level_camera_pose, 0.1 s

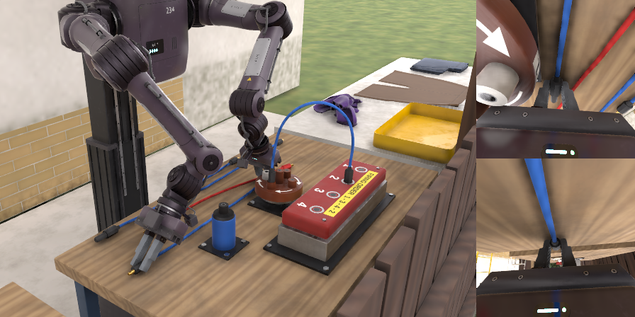R -212 658 876, -43 67 -60, 81 0 -59, 17. L 87 659 1290, 21 93 29, -80 0 59, 20. Base. Camera 1534, 0 42 91, 100 -1 0
R447665469457567440581500441017 L522665572521593529420500559020 B500500500

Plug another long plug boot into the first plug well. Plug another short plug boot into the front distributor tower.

R447664469457567440581500441000 L522664572521594528419500559000
